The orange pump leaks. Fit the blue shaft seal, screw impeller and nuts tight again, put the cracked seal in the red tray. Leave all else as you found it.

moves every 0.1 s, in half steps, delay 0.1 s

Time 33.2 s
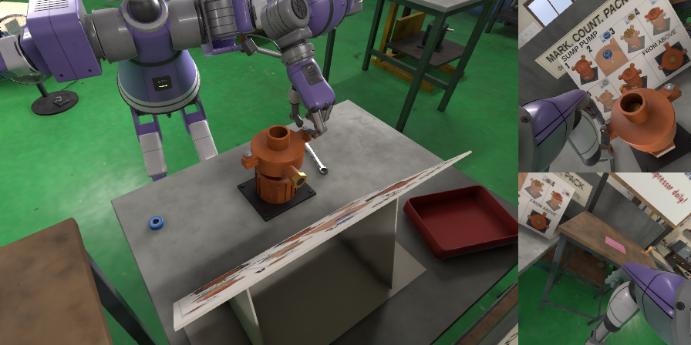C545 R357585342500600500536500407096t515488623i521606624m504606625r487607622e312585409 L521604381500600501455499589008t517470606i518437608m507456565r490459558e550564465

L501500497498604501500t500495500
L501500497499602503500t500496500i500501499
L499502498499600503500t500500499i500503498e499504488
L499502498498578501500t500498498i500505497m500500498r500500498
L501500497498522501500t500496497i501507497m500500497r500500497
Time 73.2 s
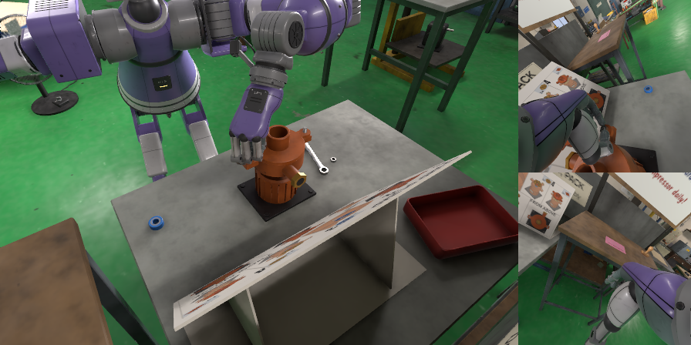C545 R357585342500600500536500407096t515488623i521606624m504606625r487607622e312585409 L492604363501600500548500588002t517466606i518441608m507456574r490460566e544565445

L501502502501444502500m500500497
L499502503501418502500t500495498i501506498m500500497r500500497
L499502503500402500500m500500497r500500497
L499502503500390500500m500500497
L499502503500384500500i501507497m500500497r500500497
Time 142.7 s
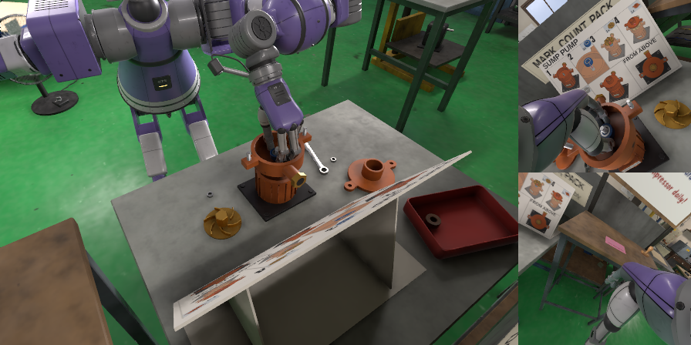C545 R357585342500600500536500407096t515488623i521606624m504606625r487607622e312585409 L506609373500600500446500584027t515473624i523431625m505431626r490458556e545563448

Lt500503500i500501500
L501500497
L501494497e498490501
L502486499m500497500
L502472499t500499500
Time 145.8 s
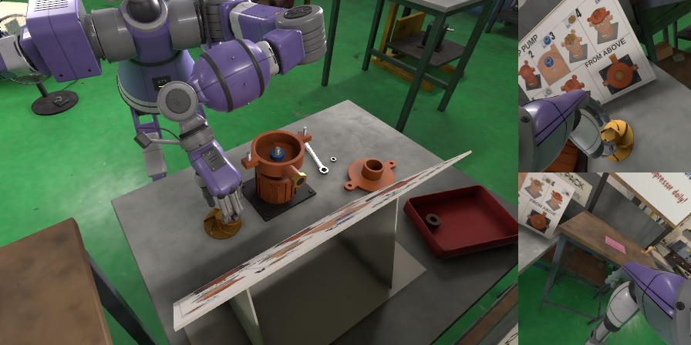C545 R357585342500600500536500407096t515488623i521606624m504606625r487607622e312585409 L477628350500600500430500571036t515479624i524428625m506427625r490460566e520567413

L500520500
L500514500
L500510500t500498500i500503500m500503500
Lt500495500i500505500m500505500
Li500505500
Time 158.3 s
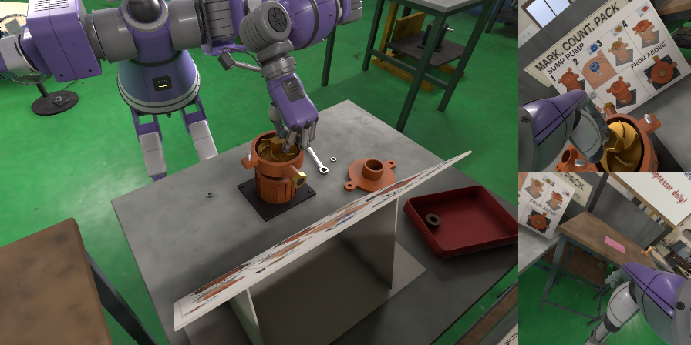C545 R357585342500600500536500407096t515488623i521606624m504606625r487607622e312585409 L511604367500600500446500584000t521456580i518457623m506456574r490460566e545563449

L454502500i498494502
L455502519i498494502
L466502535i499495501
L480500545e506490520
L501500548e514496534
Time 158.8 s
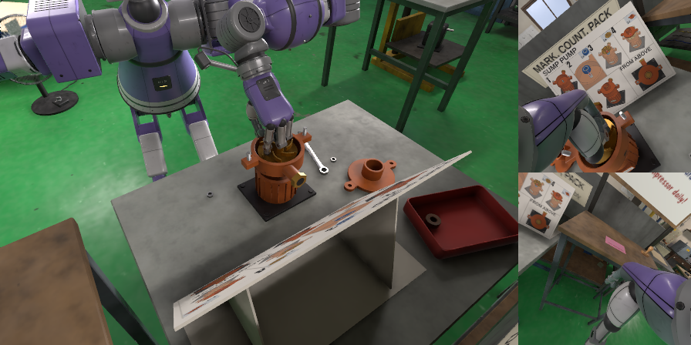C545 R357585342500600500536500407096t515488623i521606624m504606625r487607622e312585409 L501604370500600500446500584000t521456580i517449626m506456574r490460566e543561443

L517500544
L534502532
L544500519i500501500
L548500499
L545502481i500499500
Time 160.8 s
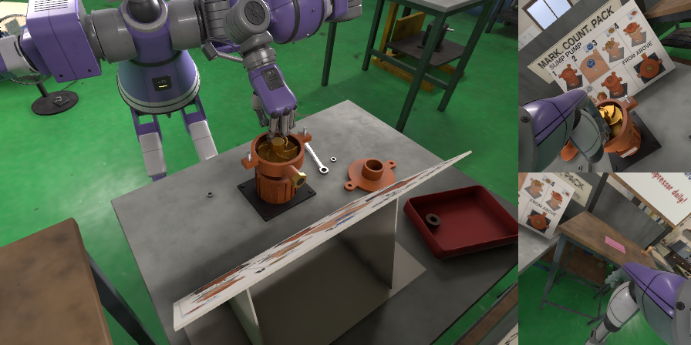C545 R357585342500600500536500407096t515488623i521606624m504606625r487607622e312585409 L505605379500600500446500584000t521456580i517451625m506456574r490460566e546562451

L548502482i500503499
L535502466
L522500458e493496478
L502500453e489488469
L484500455i499497501
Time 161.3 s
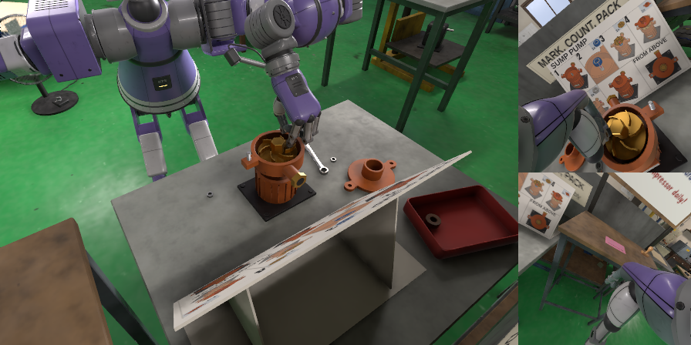C545 R357585342500600500536500407096t515488623i521606624m504606625r487607622e312585409 L514605372500600500446499584000t521456580i518457623m506456574r490460566e547564454

L468502464
L458502478i499493502
L453502495i498492502
L453502513i498492502
L462502530i498493502
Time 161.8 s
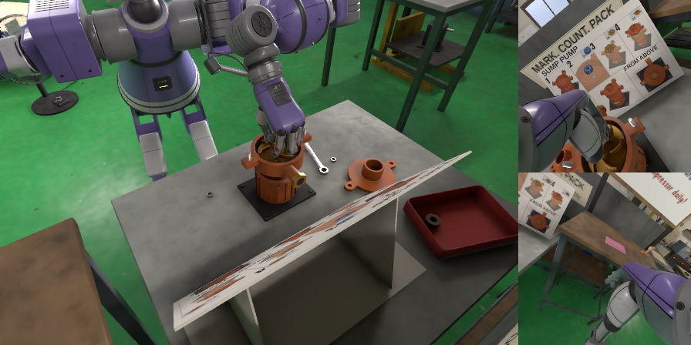C545 R357585342500600500536500407096t515488623i521606624m504606625r487607622e312585409 L504605367500600500446500584000t521456580i517452624m506456574r490460566e543562444

L475500541i500501500
L491500540i500504499
L502500535i501508498
L509500528i501508497
L513500523i502510497e510500525
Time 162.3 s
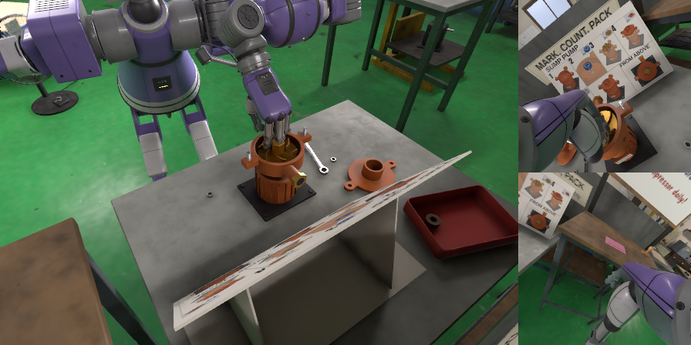C545 R357585342500600500536500407096t515488623i521606624m504606625r487607622e312585409 L501605376500600500446500584000t521456580i516448626m506456574r490460566e544562447

L514500517i501509497e508498523
L513500513i501509496
L511502509i501509496
Li502510496
Li502510496
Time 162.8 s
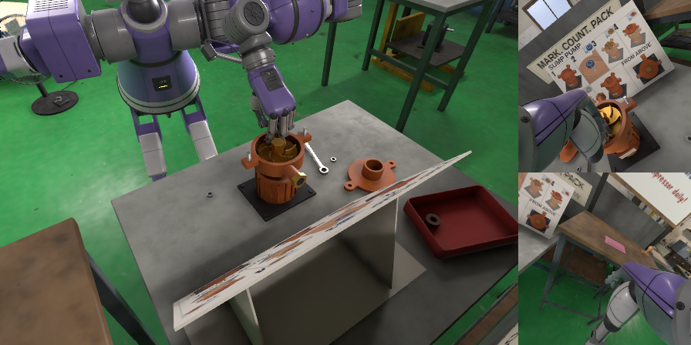C545 R357585342500600500536500407096t515488623i521606624m504606625r487607622e312585409 L503605378500600499447500585000t521456580i517452624m506456574r490460566e546562451

Li502510496
Li501511496
L498504504i501512495
L492506498i502513494
L488506493i502509495
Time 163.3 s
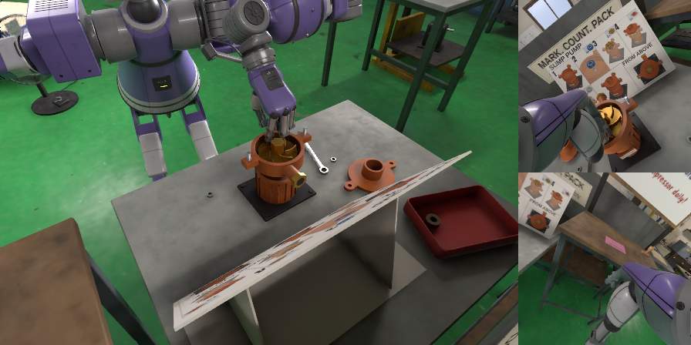C545 R357585342500600500536500407096t515488623i521606624m504606625r487607622e312585409 L503604378500600499446500584000t521456580i519457623m506456574r490460566e546562451

L488504489i500507496
L491498494
L496488498i499499501
L500478500i499494503
L500468500i499492504
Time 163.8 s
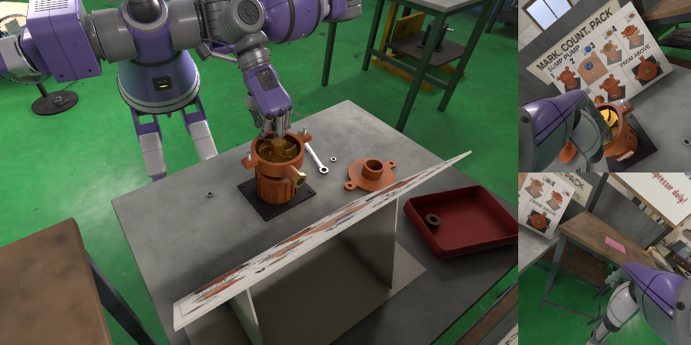C545 R357585342500600500536500407096t515488623i521606624m504606625r487607622e312585409 L501603377500600500446500584000t521456580i519462620m506456574r490460566e544561448

L500456500i499493503
L500452500i499494502
L500468500
Li499498501
hold
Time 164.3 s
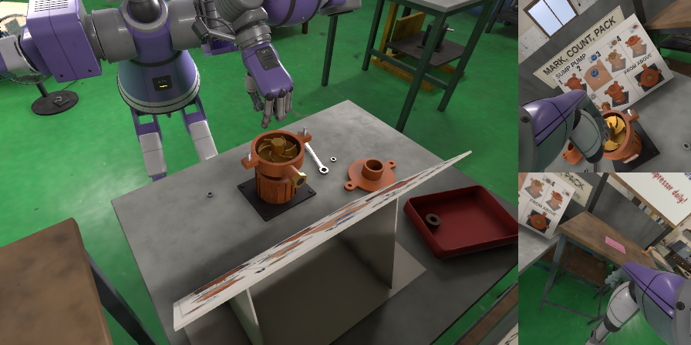C545 R357585342500600500536500407096t515488623i521606624m504606625r487607622e312585409 L501594377500600500446500584000t521456580i518453624m506456574r490460566e543557448

hold
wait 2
Lt499500508i499491502m500500504
Lt498508530i500472505m499497522
Lt495533543i502457503m499475543
Lt495551534i504454498m499452544
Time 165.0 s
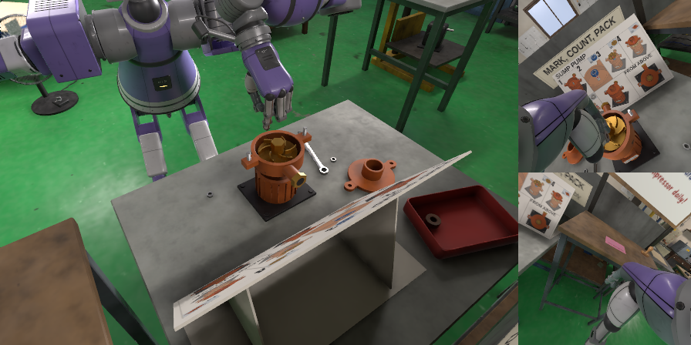C545 R357585342500600500536500407096t515488623i521606624m504606625r487607622e312585409 L501594377500600500446500584000t520456590i516443627m506457581r490460566e543557448

Lt496547516i504471497m501442529
Lt498529501i505482496m501462509
Lt500513498m501479501
Lt500505499
hold
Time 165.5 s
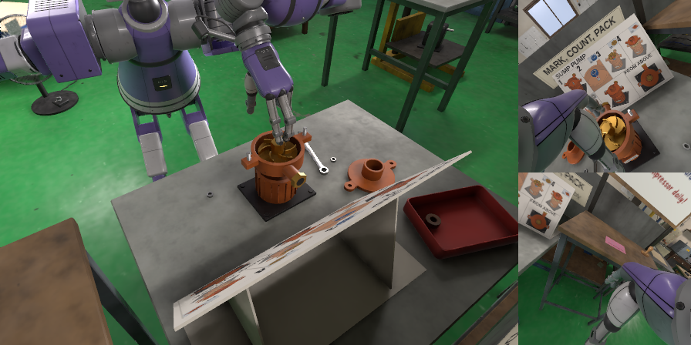C545 R357585342500600500536500407096t515488623i521606624m504606625r487607622e312585409 L501594377500600500446500584096t515511623i523396625m506398625r490460566e543557448

L510500500t500496501i501505501m500506500e501494509
L530504501t500490502i500511501m500512500
L555508504t500485501i500511500
L579512507t500487501m500511500
L595512508t500490500i500507499m500511500
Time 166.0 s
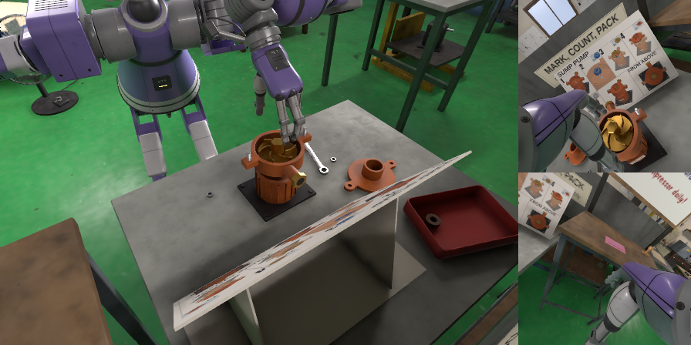C545 R357585342500600500536500407096t515488623i521606624m504606625r487607622e312585409 L507595377500600500446500584083t515503625i523406626m506404626r490460566e545559452

L600512509t500499500i500501500m500502500
L606514510t500484499i500510500m500507499r500500498
L605514509t500498500i500503500m501503500r500501500e511520555
L605514509t500498500i500504500
L605512509t500504500r500500501
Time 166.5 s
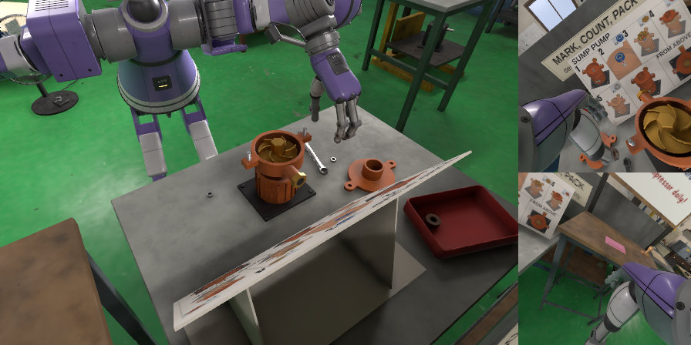C545 R357585342500600500536500407096t515488623i521606624m504606625r487607622e312585409 L534598379499600500446499584057t515487625i523415625m506415625r490460565e550567468

L600520509
L598536509
L579554507
L546570503
L520574501
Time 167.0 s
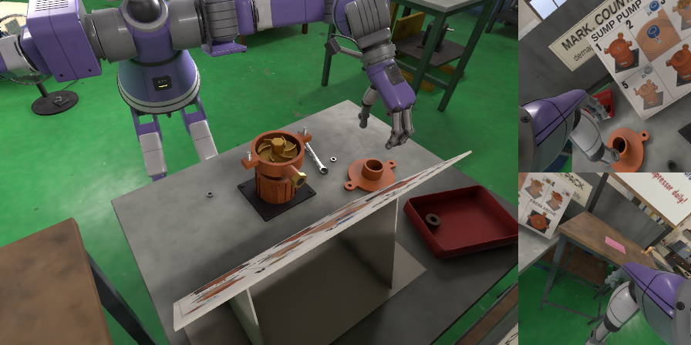C545 R357585342500600500536500407096t515488623i521606624m504606625r487607622e312585409 L560606381499600500446499584061t515491625i523415625m507415626r490460566e552573476

L506558501
L500538500
L497518499
hold
L500500500
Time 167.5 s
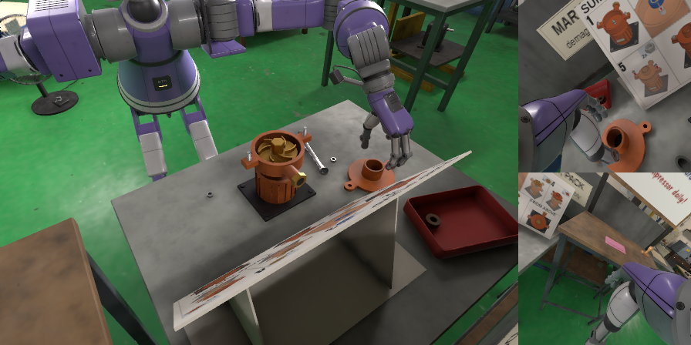C545 R357585342500600500536500407096t515488623i521606624m504606625r487607622e312585409 L563620381500600500446500584061t515491625i523415625m507415626r490460566e552577478

hold
L500504500
L500516500500502500500e501498502
L500528500e501500504
L500530500500502500500e501502502
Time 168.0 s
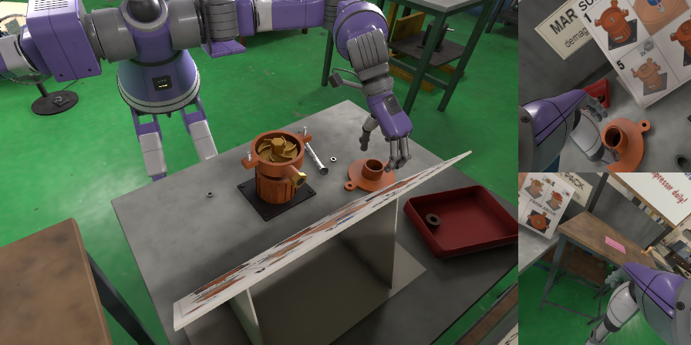C545 R357585342500600500536500407096t515488623i521606624m504606625r487607622e312585409 L563622381500600500447500585061t515491625i523415625m507415626r490460566e552576478

L500528500500502500500
L500524500
L500524500
L500520500
L500516500
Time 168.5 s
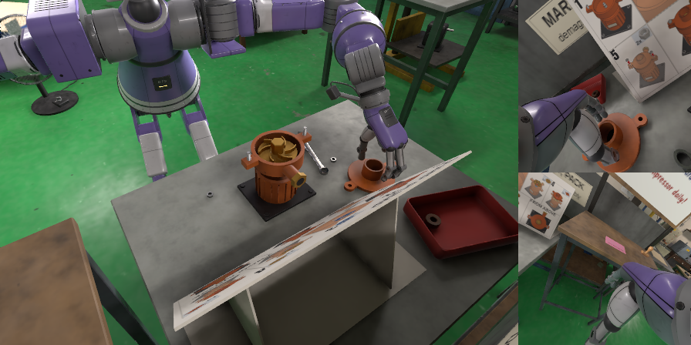C545 R357585342500600500536500407096t515488623i521606624m504606625r487607622e312585409 L563629381500600500448500585061t515491625i523415625m507415626r490460566e552578478

L500510500
L500506500
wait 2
L500500500t500499500i500501500m500502500
Lt500496500i500505500m500505500
Lm500505500
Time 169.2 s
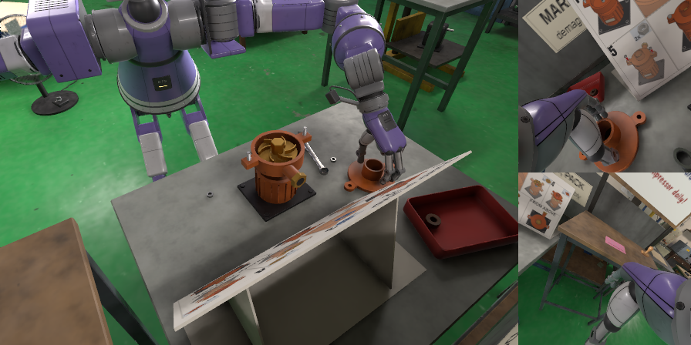C545 R357585342500600500536500407096t515488623i521606624m504606625r487607622e312585409 L563631381500600500448500585060t515491625i523415625m507416626r490460566e552578478

Lt500496500i500505500m500505500
Lt500496500i500505500m500506500
Li500505500m500506500
Lt499496500i500505500m500506500
Lt499496500i500505500m500506500
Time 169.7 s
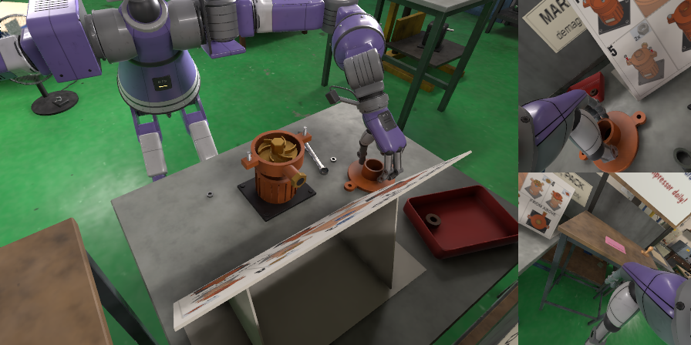C545 R357585342500600500536500407096t515488623i521606624m504606625r487607622e312585409 L563631381500600500448500585046t516485625i523423625m507424626r490460566e552578478

Lt500496500i500505500m500506500
Lt500500499i500505500m500501500
Lt500495499i500502499m499503498
Lt501483497i500507499m499509497r500500498
Lt502471493i499512497m499515495r500500497
Lt503468491i498515496m500516494
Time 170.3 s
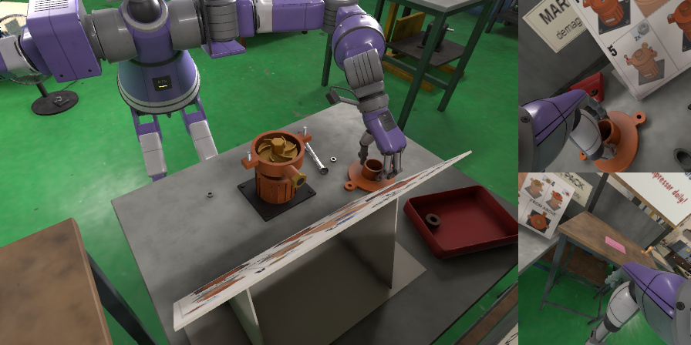C545 R357585342500600500536500407096t515488623i521606624m504606625r487607622e312585409 L563631381500600500448500585039t515482624i524428625m506428625r490460565e552578478

Lt502468491i498516496m500517494r500500497
Lt502470492i498515496r500500497
Lt501476494i499512497m499514496
Lt501473493i499513497m499515495r500500497
Lt501470491i498515496m499517494
Lt501475494i499512497m500514495r500499497
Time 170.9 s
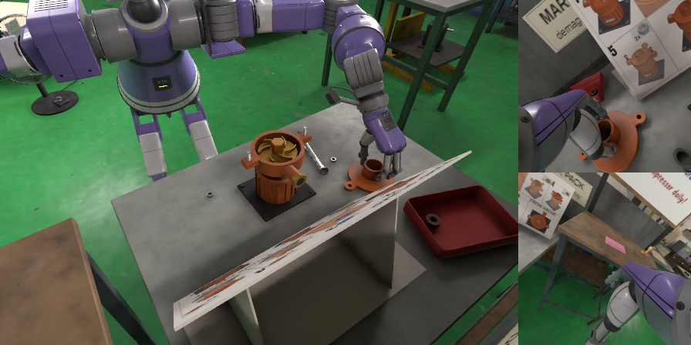C545 R357585342500600500536500407096t515488623i521606624m504606625r487607622e312585409 L563631381500600500448500585038t516481624i524429625m506428625r490460560e552578478

L500496500t500477495i499511498m500513496r500499497
L500492500
L500484500t501476494i498512497r500499498
L500474500t501472493i498513497m500515495
L500456500t503469491i498514496m500517494r500498499
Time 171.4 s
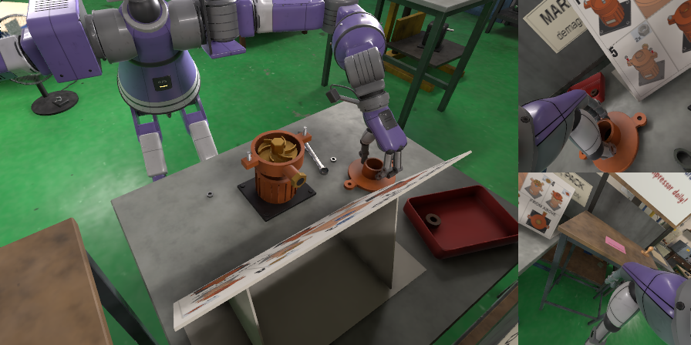C545 R357585342500600500536500407096t515488623i521606624m504606625r487607622e312585409 L563630381500600500448500585038t515482624i524429625m506428626r490458556e552578478

L500436500t503468491i498515496
L500416500
L497402499
L497390499
L494386499e497466481
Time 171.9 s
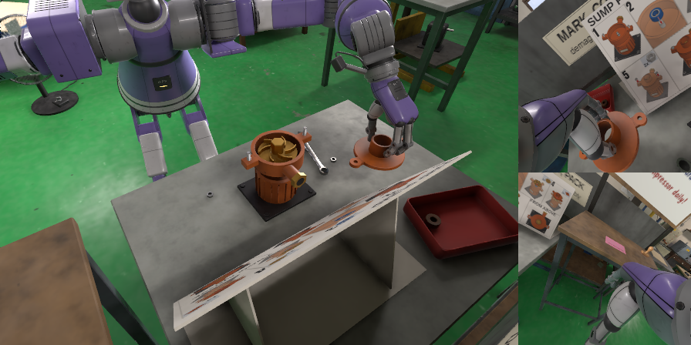C545 R357585342500600500536500407096t515488623i521606624m504606625r487607622e312585409 L563610381500600500448500585037t514482624i524429625m507428626r490457556e552575477

L475394495e495462479
L447410490e494464470
L421438486e494470470
L398468482e493472468
L391486482500498500500
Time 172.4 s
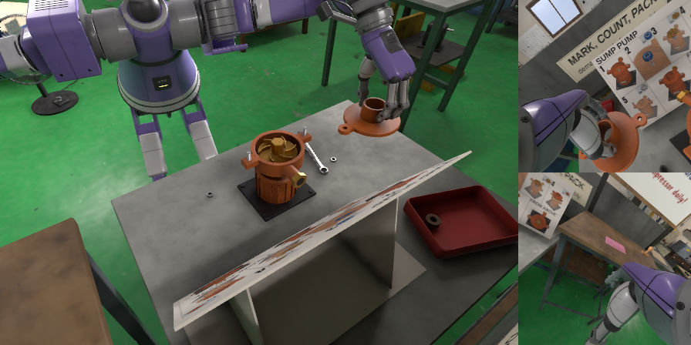C545 R357585342500600500536500407096t515488623i521606624m504606625r487607622e312585409 L553589380500600500448500585037t514482624i524429625m507428626r490457556e551566471

L391492482
L388492481
L391492482
L396492481500498500500e478468442
L404496483e474466443
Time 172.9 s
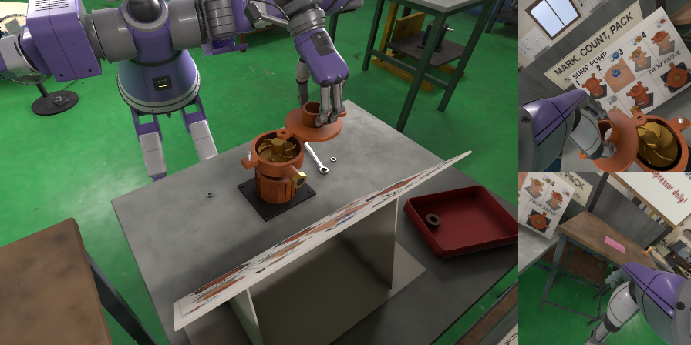C545 R357585342500600500536500407096t515488623i521606624m504606625r487607622e312585409 L520587374500600500447500585037t514482625i524429625m507428626r490457556e547560458

L430504489
L458512495501500502500
L482510498
hold
hold
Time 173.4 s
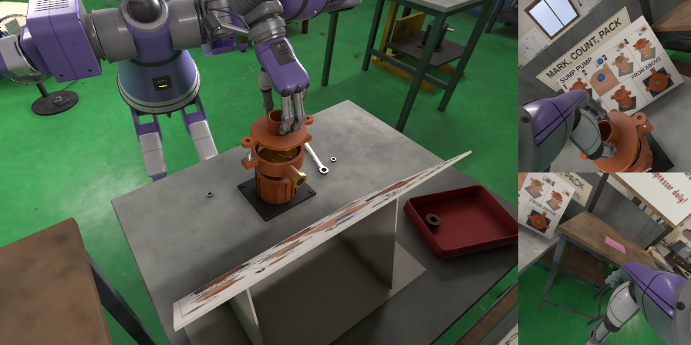C545 R357585342500600500536500407096t515488623i521606624m504606625r487607622e312585409 L507590372500600500446500584037t515482625i524429625m507428626r490457556e543556449

Lt504467490i498515496
hold
L500502500500496500500
L499510498500494500500
L499520498500494500500
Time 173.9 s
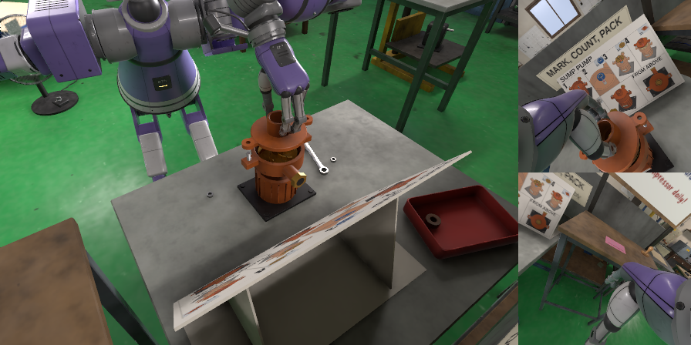C545 R357585342500600500536500407096t515488623i521606624m504606625r487607622e312585409 L507590372500600500444500583037t515481624i524429625m507428626r490457556e543556448

L500526500
L498526501
L498520501
L500514500
L500508500
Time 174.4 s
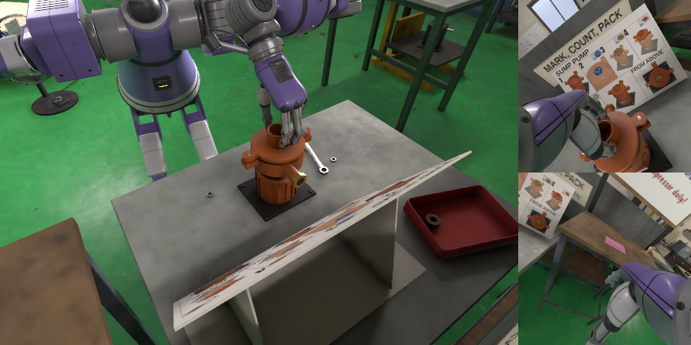C545 R357585342500600500536500407096t515488623i521606624m504606625r487607622e312585409 L507597372500600500443500582037t515481624i524429625m507428626r490457556e544559447

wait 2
L500502500t503472493i498513497m499515495
Lt501488498i499506499m500506498
Lt500501500i500499500m500499500
Lt500501500i500499500
Lt500501500i500498500m500498500
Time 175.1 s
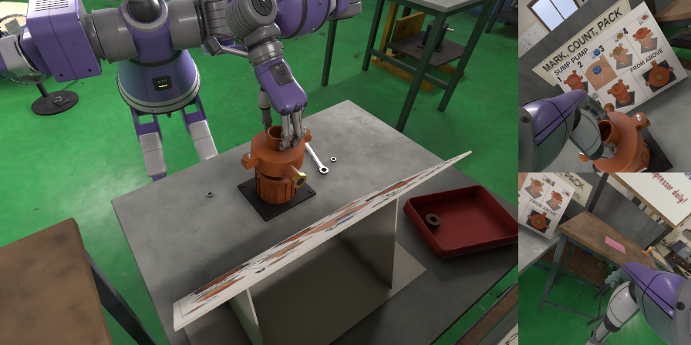C545 R357585342500600500536500407096t515488623i521606624m504606625r487607622e312585409 L507598372500600500443500582040t515483625i524428626m507427626r490457556e544560447

Lt500501500i500498500m500498500
Lt500504500i500496500m500495500
Lt500508500i500491500m500491500r500502505
Li500490500m500490500r500501505
Lm500494499r500501505
Lt500501500r500501505
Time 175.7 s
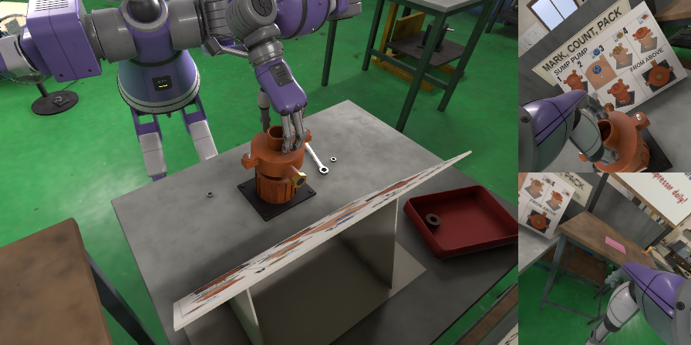C545 R357585342500600500536500407096t515488623i521606624m504606625r487607622e312585409 L507599372500600500443500582058t515491625i524418626m507417626r490458560e544560447

Lr500501505
L500498500r500501504
L500488500
L500476500r500501501e497486502
L500464500e495478503
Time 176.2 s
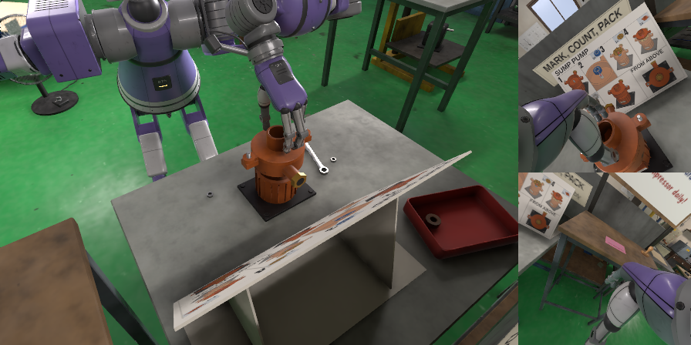C545 R357585342500600500536500407096t515488623i521606624m504606625r487607622e312585409 L507597372500600500443500582060t515491625i524416626m507416625r490459565e544559447

L498456501
L500468500
L500488500
hold
hold
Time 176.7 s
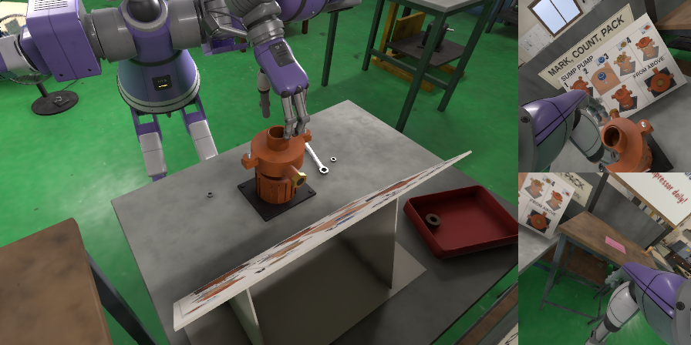C545 R357585342500600500536500407096t515488623i521606624m504606625r487607622e312585409 L507590372500600500443500582060t515491625i524416626m507416625r490460566e543555448

hold
Lt500501500i499498500m499503499
Lt500507501i497491501m499519492
Lt500514500i494484500m499535474
Lt501518498i494483498m500535457
Lt500514498i494488497m502522463
Lm502507475
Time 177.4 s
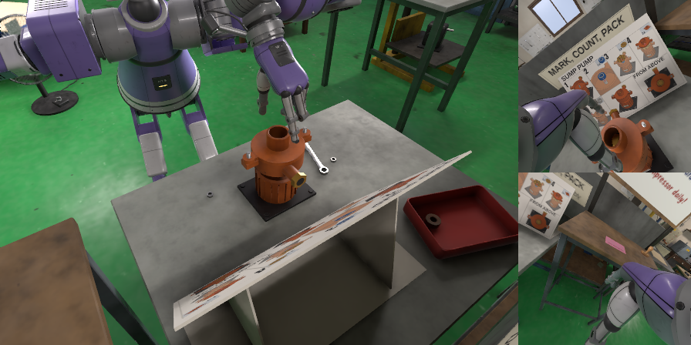C545 R357585342500600500536500407096t515488623i521606624m504606625r487607622e312585409 L507590372500600500443500582065t515506624i518398625m506453591r490460566e543555448

Lm500502493
Lm500500495
hold
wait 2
L480502499t500495501i500507502
L457502498500502500500t500489501i500513502
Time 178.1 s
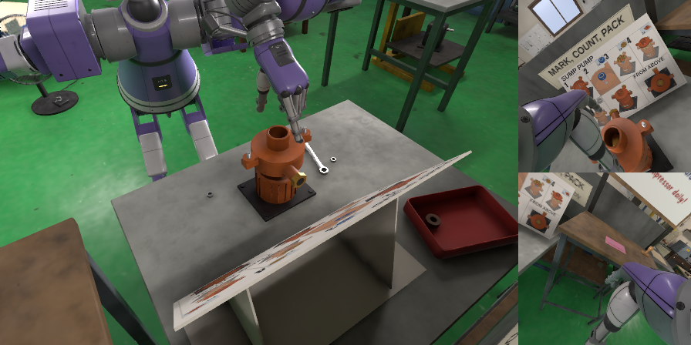C545 R357585342500600500536500407096t515488623i521606624m504606625r487607622e312585409 L507590372500600500443500582071t515512623i515394624m506456575r490460566e543555448

L436502495t500486501i500517498
L422504495500502500500t500487497i500512495e467476455
L412504494500504500500t500489491i500510488
L407506495t501487483i501511485
L409520494500502500500i501511488
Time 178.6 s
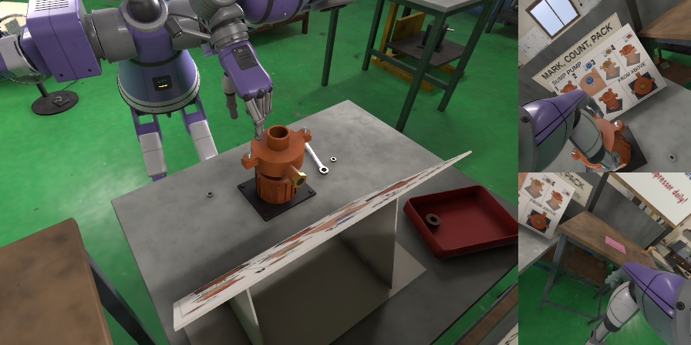C545 R357585342500600500536500407096t515488623i521606624m504606625r487607622e312585409 L489591371500600500444500583043t515494622i515414620m506456575r490460566e535551437

L417538496500502500500t501490490i501510494
L446562495t501489496i501509498e469512458
L469582497500502500500t501489499i501506500e486528468
L488592501t501497500i501505500e499542477
L496594501t500501500e505544482
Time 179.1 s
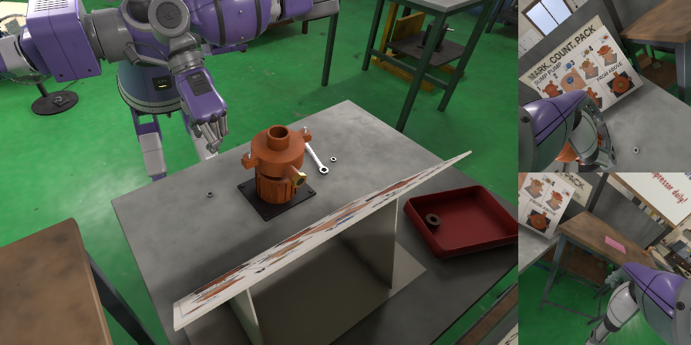C545 R357585342500600500536500407096t515488623i521606624m504606625r487607622e312585409 L471603369501600500446500584018t517477607i517430608m506456575r490460566e525553423

L500584500t500502500
L500572500t500498500
L500558500t500496500
L500540500t500498499i500503499m500500499
L500520500t500495498i500506498m500500497r500499498
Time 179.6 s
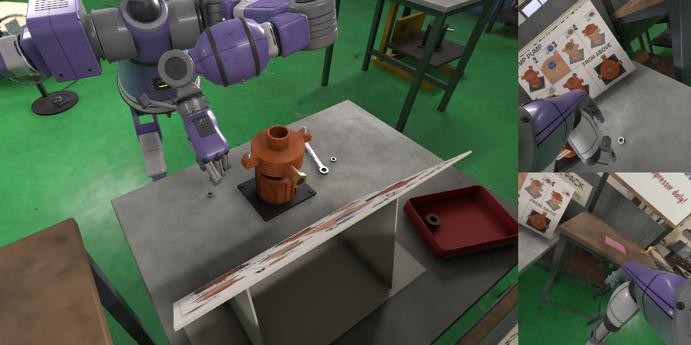C545 R357585342500600500536500407096t515488623i521606624m504606625r487607622e312585409 L471625369500600500446500584015t517475607i518433608m506457575r490460566e526564419

Lt500500499i500501499m500500499r500500501
Lt500499500i500498500m500500501r500500501
hold
L500502500
L498516501
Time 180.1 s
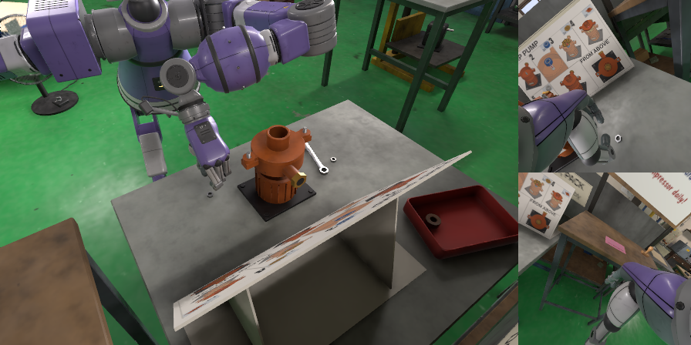C545 R357585342500600500536500407096t515488623i521606624m504606625r487607622e312585409 L470627369500600500446500584012t517473606i518434607m506457574r490460566e526565419

L496530501
L496534501e494514492
L496534501e498512494
L497530499e496514493
L498528501
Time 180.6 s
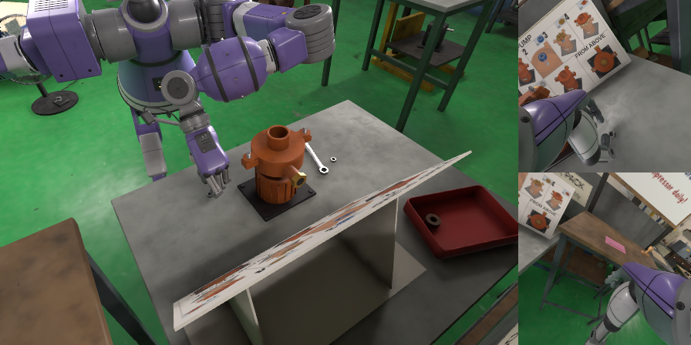C545 R357585342500600500536500407096t515488623i521606624m504606625r487607622e312585409 L470634370500600500446500584012t517472606i518433607m506457574r490460566e525569417

L500522500
L500518500
L500512500
L500508500
hold
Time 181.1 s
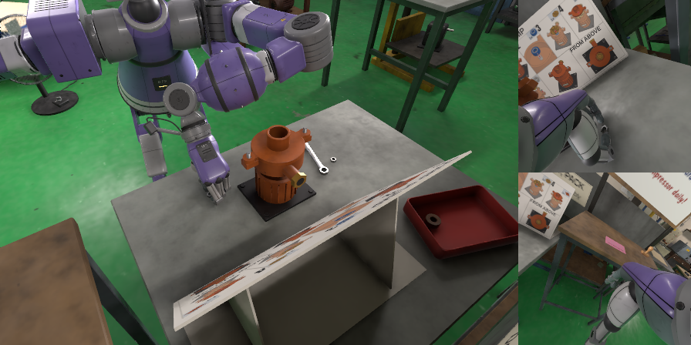C545 R357585342500600500536500407096t515488623i521606624m504606625r487607622e312585409 L469640370500600500446500584012t517472606i518433607m506457574r490460566e524572416

hold
Lt501498500i500502500
Lt500496501i500504501
Lt500496500
Lt500497500i500505500
Lt500498500i500505500
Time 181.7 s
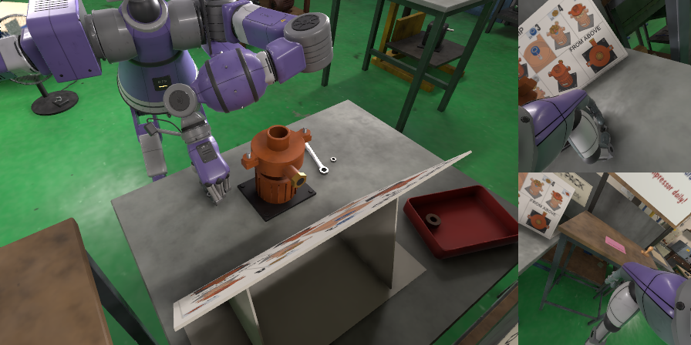C545 R357585342500600500536500407096t515488623i521606624m504606625r487607622e312585409 L469640370500600500446500584007t517469606i518437608m506457574r490460566e524572416

L500502500t500498500i500505500
Lt500498500i501505500
Lt500497500i500505500
Lt500501499i500501499
Lt501498498i501502498m500500498r500500498
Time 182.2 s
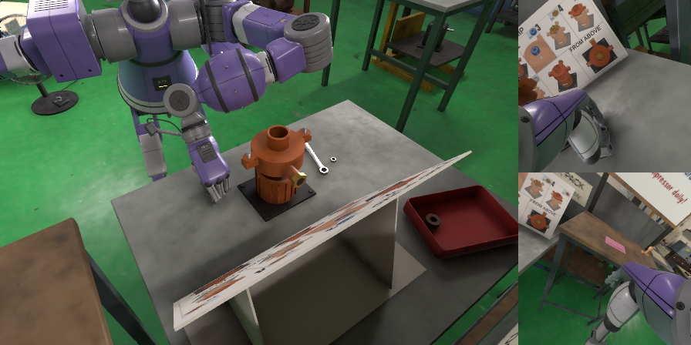C545 R357585342500600500536500407096t515488623i521606624m504606625r487607622e312585409 L469640369500600500446501584002t517467607i518442608m506457574r490460566e524573416

Lt501496497i501505497m500500497r500500497
Lt501495498m500500497
Lt501495498i501506498m500500497r500500497
Lt500494498m500500497r500500497
Lm500500497
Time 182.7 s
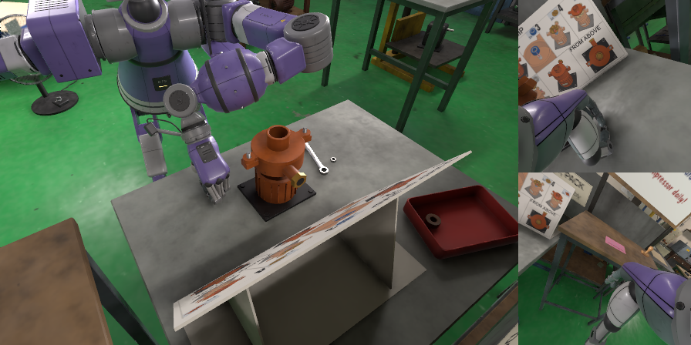C545 R357585342500600500536500407096t515488623i521606624m504606625r487607622e312585409 L469640370500600500446500584002t518466606i519442608m506457570r490460563e524573416

Li501506497m500500497r500500497
hold
Lm500500497r500499497
L500498500
L500494500m500500497r500499498
